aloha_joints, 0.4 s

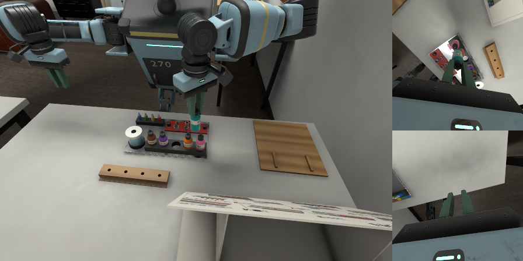R joints 127 76 -74 126 -74 107 -124, 373 -355 169, 1 0 -100, -5 -100 0, 19. L joints 149 32 -104 98 -65 89 -73, 498 147 196, 0 1 -100, 71 -71 0, 18. Torso joints 383. Base. Camera 925 183 543, -70 -5 -71, -10 100 2
[2.593, 0.562, -1.820, 1.705, -1.139, 1.561, -1.271, 0.17, 2.212, 1.333, -1.297, 2.205, -1.295, 1.873, -2.171, 0.17, 0.383, 0.000, 0.000, 0.000]

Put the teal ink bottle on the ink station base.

[2.490, 0.411, -1.828, 1.681, -1.204, 1.455, -1.158, 0.00, 2.212, 1.332, -1.297, 2.206, -1.295, 1.871, -2.170, 0.17, 0.384, 0.000, 0.000, 0.000]
